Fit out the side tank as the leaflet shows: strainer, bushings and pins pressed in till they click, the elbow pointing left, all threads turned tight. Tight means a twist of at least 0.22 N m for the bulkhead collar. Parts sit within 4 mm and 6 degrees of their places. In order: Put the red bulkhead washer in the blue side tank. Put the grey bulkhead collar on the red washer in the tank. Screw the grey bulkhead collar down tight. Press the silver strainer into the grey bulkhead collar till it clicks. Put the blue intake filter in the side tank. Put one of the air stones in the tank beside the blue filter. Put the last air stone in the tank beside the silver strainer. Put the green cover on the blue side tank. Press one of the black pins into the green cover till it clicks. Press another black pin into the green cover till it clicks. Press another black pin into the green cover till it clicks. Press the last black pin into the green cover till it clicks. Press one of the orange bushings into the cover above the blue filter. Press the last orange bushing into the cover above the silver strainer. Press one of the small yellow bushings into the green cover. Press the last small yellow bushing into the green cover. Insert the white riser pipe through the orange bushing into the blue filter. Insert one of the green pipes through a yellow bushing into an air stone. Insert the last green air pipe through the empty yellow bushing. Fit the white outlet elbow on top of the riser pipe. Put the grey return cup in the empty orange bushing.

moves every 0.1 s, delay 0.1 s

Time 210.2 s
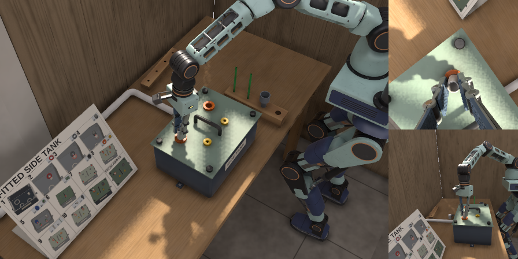C551 R489783476493600494444501583020e564683524

hold
hold
hold
hold
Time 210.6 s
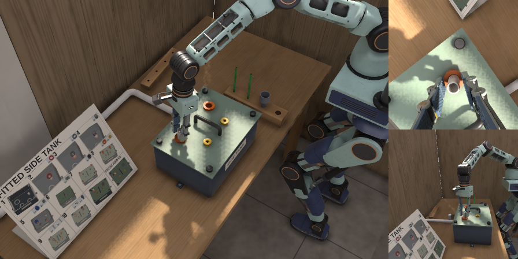C551 R489783476493600494444501583034e564683524

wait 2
R501488501e501496504
R503478503500500500496
R510473512501501500500
R520477521501502499500
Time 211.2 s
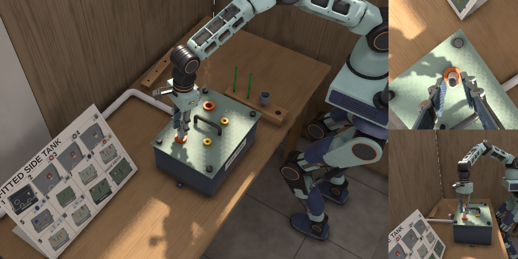C551 R490777478492600494444501583030e565681525

R528481532500504499500
R535486539500505498500
R537492541501505498500
R538496541501505498500e526472527
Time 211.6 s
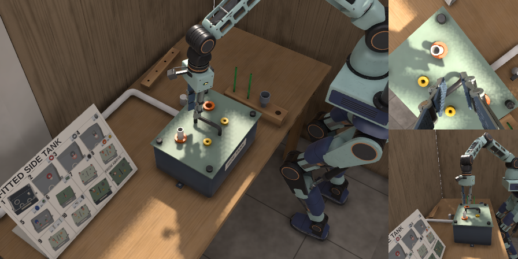C551 R503770492493600495449500586030e574666535

R538498542501505497500
R538499542501505497500
R538501541501505497500
R538502541501505498500
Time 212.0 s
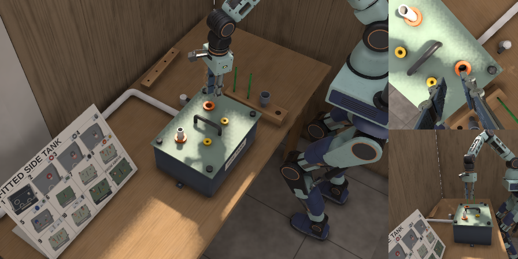C551 R519769510495600497456500590030e587654546

R537504541501505498500
R538505542501505498500
R537506541501505497500e526489515
R537507541501505497500
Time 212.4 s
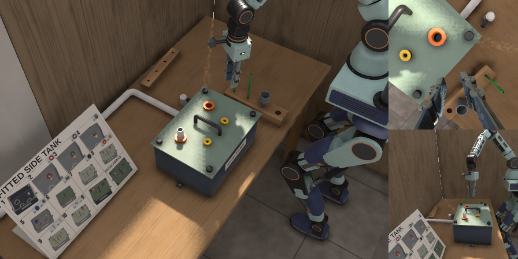C551 R537771530497600499463500593030e603644553

R536508540501505498500
R533508536500504498500
R526507529500503498500
R518506520501503499500
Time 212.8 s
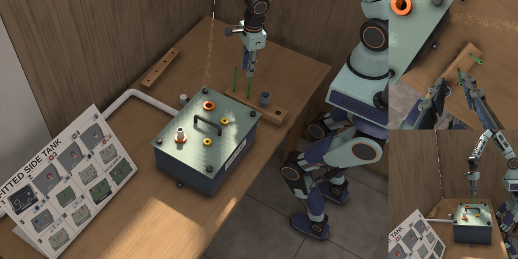C551 R550774544499600499469501595030e610642557

R509503509
hold
R500500500500500499500
hold
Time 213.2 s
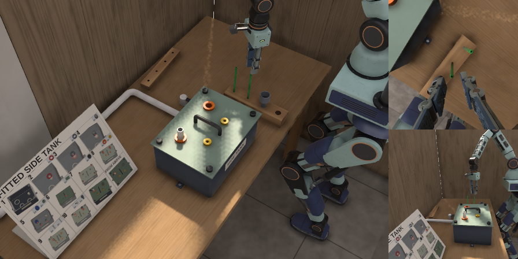C551 R554775548500600500471500596030e613641558

hold
R500509499500500500492
R500517498
R500519498
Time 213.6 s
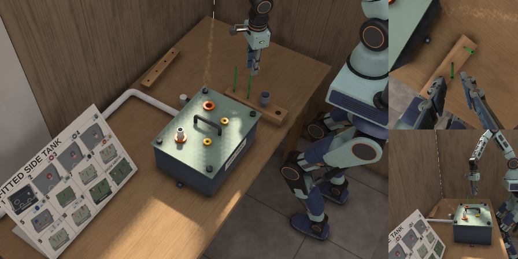C551 R554778547500600500471500596027e612642558

R500518498
R499516499
R500514500
R500508500
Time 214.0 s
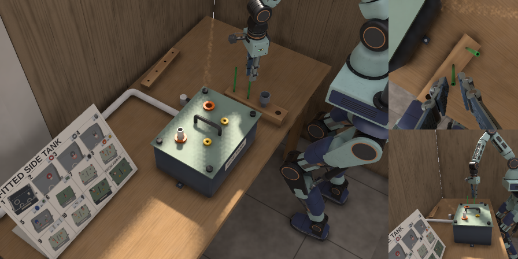C551 R553786547500600499471501596022e606645559

hold
hold
R499499500500500500478
hold
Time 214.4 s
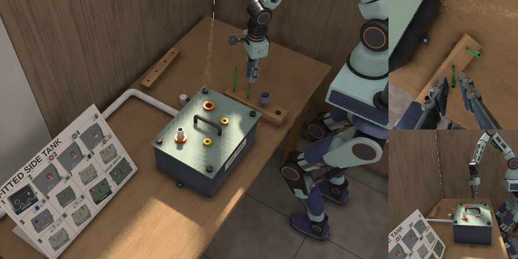C551 R554787547500600500471500596021e605646560

R500500500
hold
hold
hold
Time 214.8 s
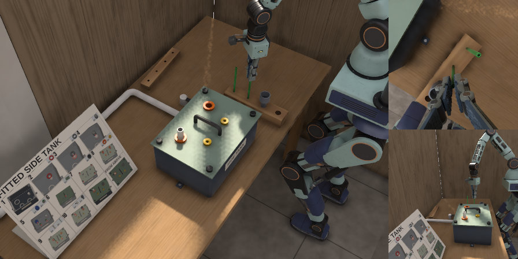C551 R554787547500600499471500596007e605646560

hold
hold
R500487500
R500472500
R500459500
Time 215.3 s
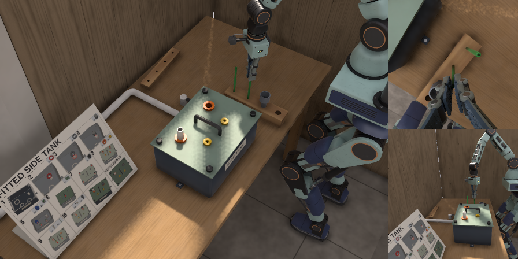C551 R553785547500600499471500596007e606645559

R499453498e530482491
R494451491
R489452482
R484457472
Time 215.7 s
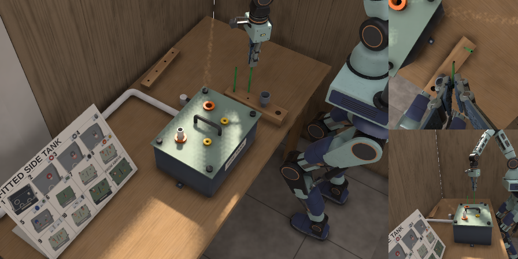C551 R553766545499600500471500596007e618637554

R481462466
R479466462
R477469459
R476472458
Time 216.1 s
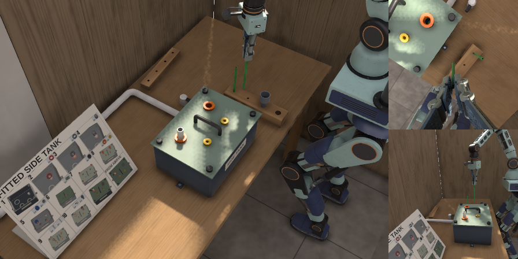C551 R545748532500600500471500596007e620634546

R474475456
R474479455
R474482455
R474485453
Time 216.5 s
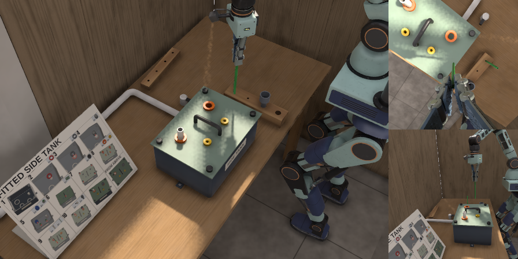C551 R534737513500600500471500596007e611637543

R474489453e467516489
R473493452e466519485
R473497452e466521480
R474503453
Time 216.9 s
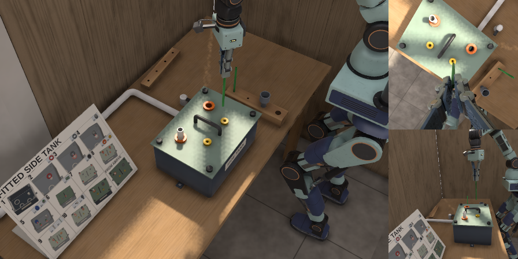C551 R523732493501600500471500596007e596644537

R476507457
R482510467
R488509478
R494505490
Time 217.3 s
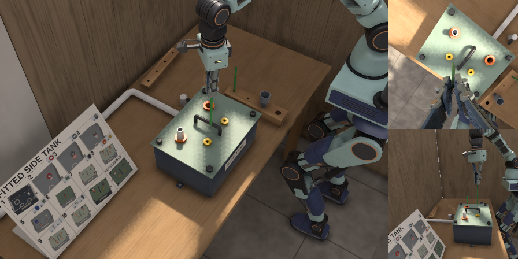C551 R513734475501600500471500596007e583654526

hold
hold
hold
R499510500
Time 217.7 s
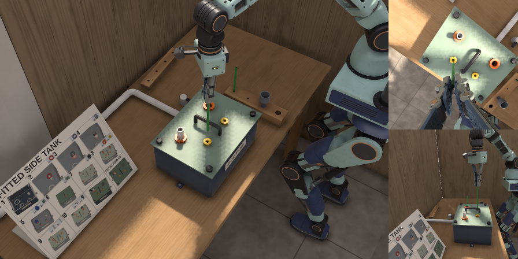C551 R512736472500600499471501596007e582655524

R499520500500500499500
R499527500
R500527500
R500522500
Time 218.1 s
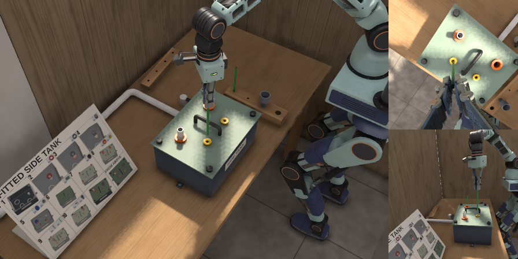C551 R511743472501600500471501596007e580657524

R500516500
R500512501
R500510501
R500506500
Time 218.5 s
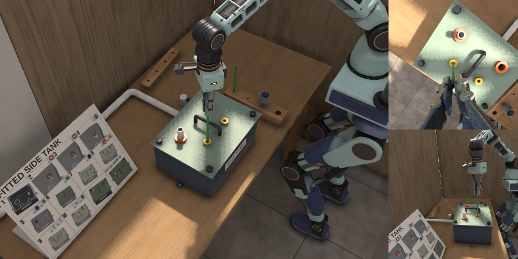C551 R511751472501600499471501596007e578660525

hold
hold
hold
R500500500
R500502500
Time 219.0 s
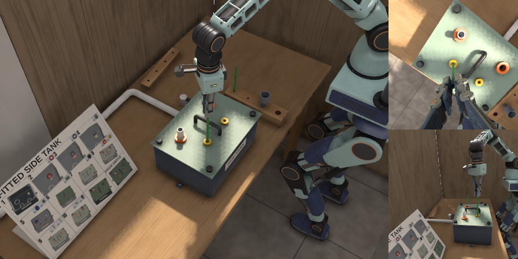C551 R511752472501600499471501596007e578660525

R500511500
R500521500e494509503
R500529500
R500532500
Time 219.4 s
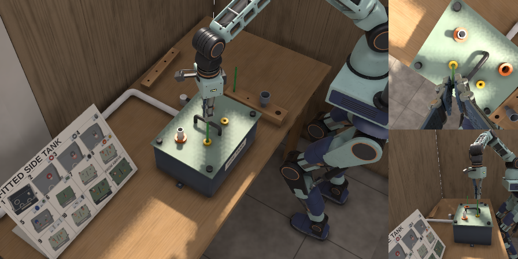C551 R511758472501600500471501596007e577662525

R500532500
R500532500
R500529500
R500524500
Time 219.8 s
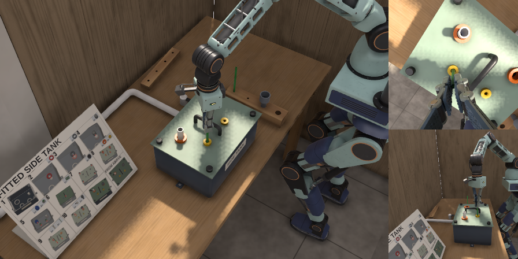C551 R511772472501600500471501596007e573667525

R500518500
R500514500
R500511500
R500511500
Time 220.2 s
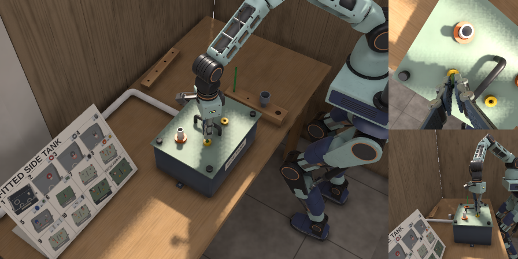C551 R511780472501600499471501596007e571670524

hold
R500502500
hold
hold
R500502500500500500514
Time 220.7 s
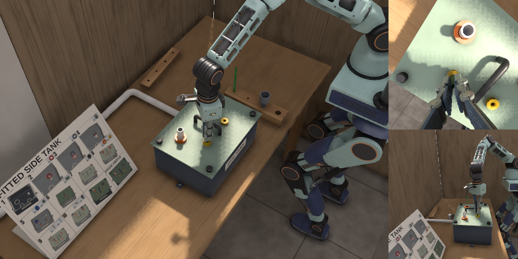C551 R511782472501600499471501596007e570672523

hold
R500501500
hold
hold
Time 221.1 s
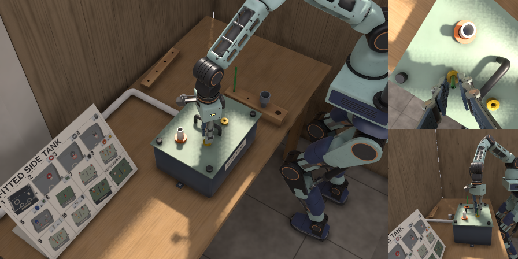C551 R511782472501600500471501596021e570672523

hold
R500489501
R501478503500500500509
R505475513e509485514
R508478524500501500500
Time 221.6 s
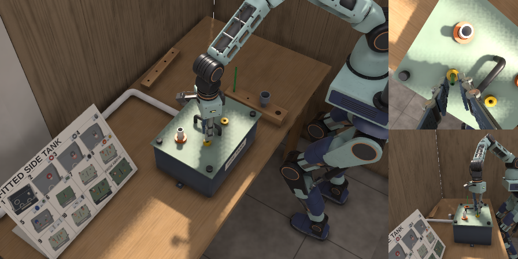C551 R512776473501600499471501596026e573667526

R512482537
R516487545500502500500
R517492549500502499500
R517496550500502499500
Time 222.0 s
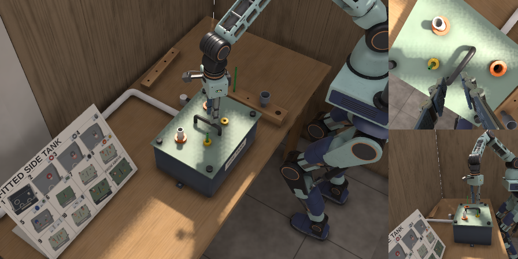C551 R518769490500600499473501596030e582657538

R517499550
R518500550500501499500
R517501550500502499500e521490525
R517503550501502500500e520492525
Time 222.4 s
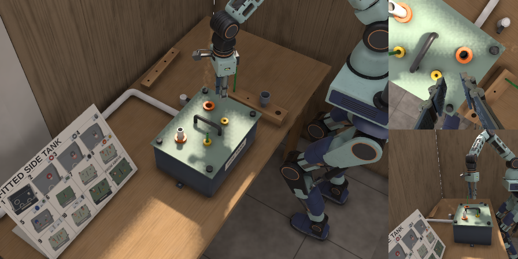C551 R524769509500600499475501597030e589652546

R517504550501502500500e520493522
R517505550
R517507550500501499500
R517508549500502500500
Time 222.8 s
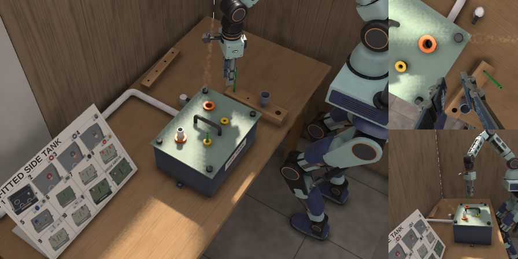C551 R531770531500600499477501597030e598649556

R516509548501502500500
R515508543
R511507534500501500500
R508506523
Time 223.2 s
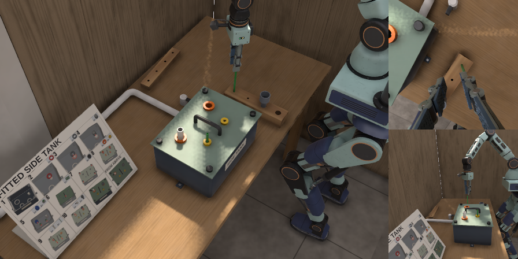C551 R538774551500600499479501598030e605648564

R504503511
R501501503501500499500
hold
hold
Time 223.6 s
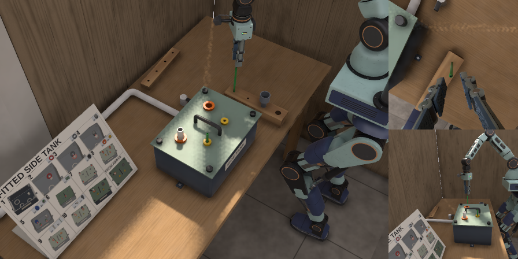C551 R540776557500600499480501598030e607648566

R499508498500500500492
R499516496
R499520496e489509505
R499518498e490509505
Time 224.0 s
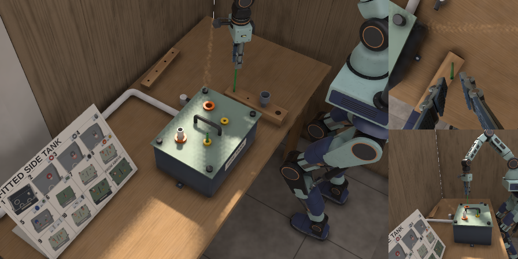C551 R540779556500600499480501598023e605650566

R500516499e492508503
R500514500e493506502
R500508500e496504501
Re499501500
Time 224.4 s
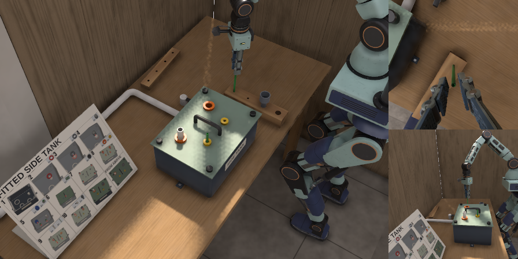C551 R540786556500600499480501598022e601654568

hold
R500500500500500500478
hold
R500500500
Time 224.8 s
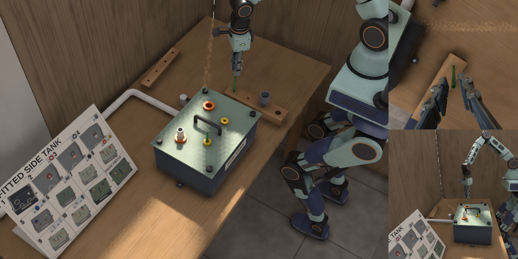C551 R540787556500600499480501598016e600654568

hold
hold
hold
hold
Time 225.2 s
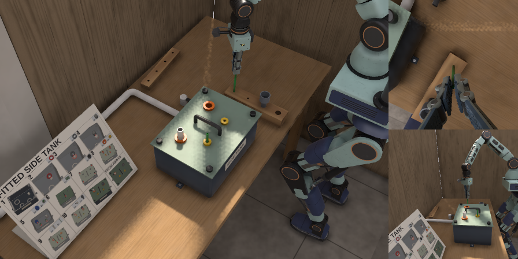C551 R540787556500600499480501598007e600654568

hold
R500487500
R500472500
R500459500
R499453498500500500500
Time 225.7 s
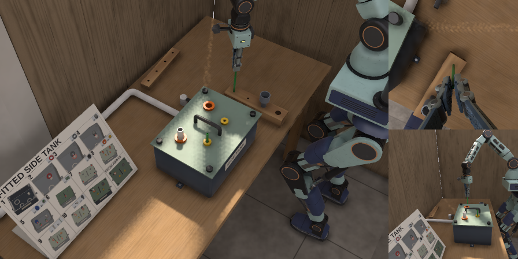C551 R540781556500600500480500598007e604651567

R498450490
R496452480e516483484
R494457470e509487483
R492464463
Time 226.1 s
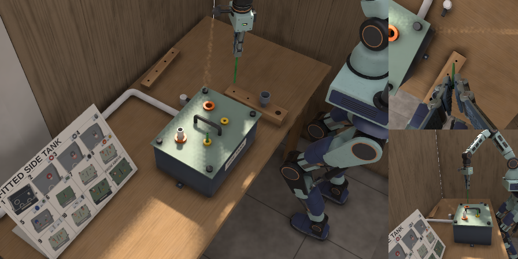C551 R539760552499600500480500598007e613642560

R490469456500500499500
R489473453
R489477452
R490480451499500499500
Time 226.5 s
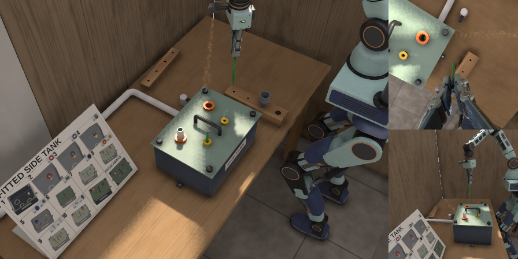C551 R535746534500600500480500598007e612638552

R489483450
R489486449
R489489450e479509487
R490492453
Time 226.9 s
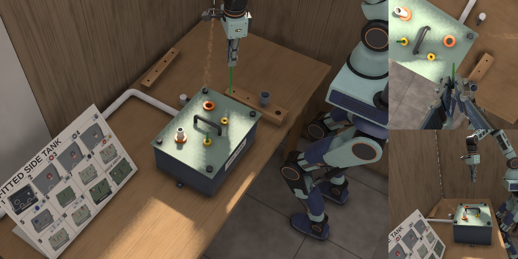C551 R531738512502600500480500598007e606639545

R492496463
R494498475500500500500
R497499487
R499500496499500500500
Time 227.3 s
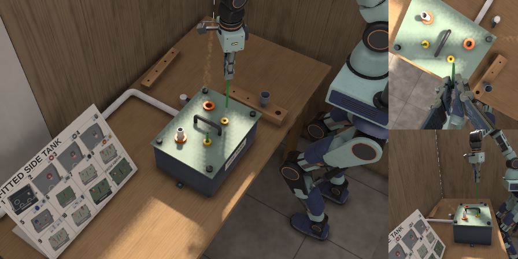C551 R527736496502600500480500598007e599643539

hold
R500500501
R500502500
R500510500499500499500
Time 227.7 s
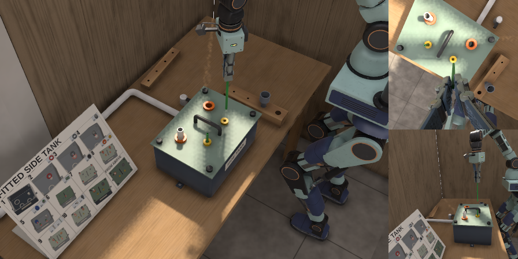C551 R527736495502600499480501598007e598643539

R500519500499500498500
R500526500499500498500
R500527500
R500522500
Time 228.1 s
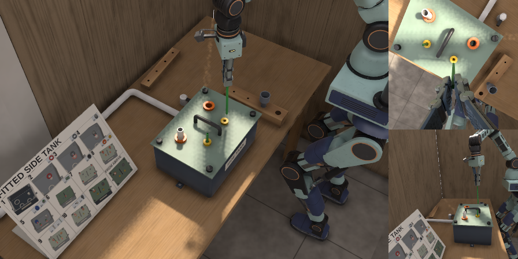C551 R527744495505600498480503598007e594646540

R500516500
R500512500
R500510500
hold
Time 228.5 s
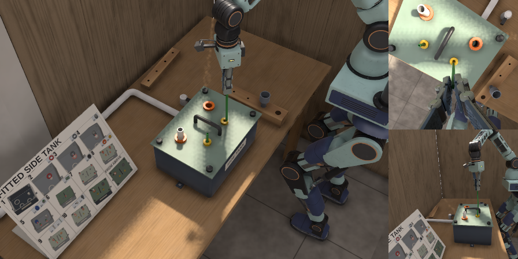C551 R527750495504600498480503598007e592648540

hold
R500508500
hold
R501506501
R501497501
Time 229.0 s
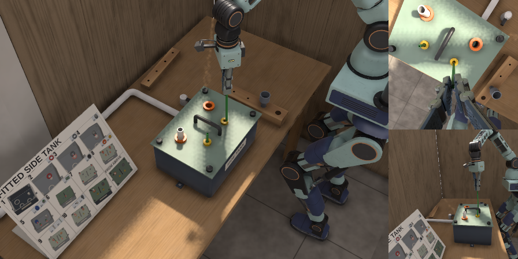C551 R527750495504600498480503598007e592648540

R501485500
R500473500
R500469500e508494501
R500473501
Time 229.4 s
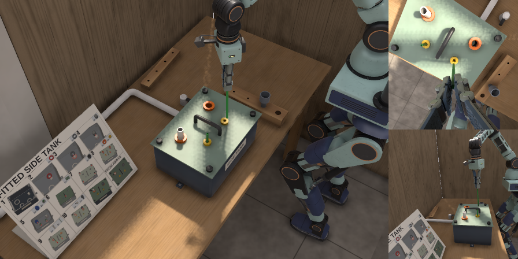C551 R527744495504600498480503598007e595646540

R500480500
R500489499
hold
hold
